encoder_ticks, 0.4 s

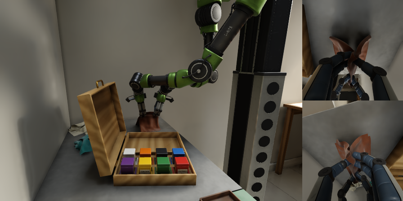R joints -29 -13 105 -45 -95 -63, 418 -147 91, 31 0 -95, -9 100 -2, 0, tips 0 -7 144, 12 8 145, -12 7 145. L joints -32 24 62 -140 69 -58, 502 -139 93, -16 -4 -99, 10 -99 3, 0, tips 0 6 143, 12 -8 145, -12 -9 146. Torso joints 757. Base. Camera 530 827 399, -8 -97 -22, -100 9 0
1720,1903,3246,1540,972,1333,0,0,-7,144,12,8,145,-12,7,145,1685,2324,2752,454,2832,1390,0,0,6,143,12,-8,145,-12,-9,146,757,0,0,2048

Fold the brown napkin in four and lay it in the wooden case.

1779,1901,3302,1526,1038,1172,0,0,0,141,12,3,143,-12,1,143,1696,2319,2810,441,2802,1502,0,0,4,143,12,-5,144,-12,-5,145,757,0,0,2048
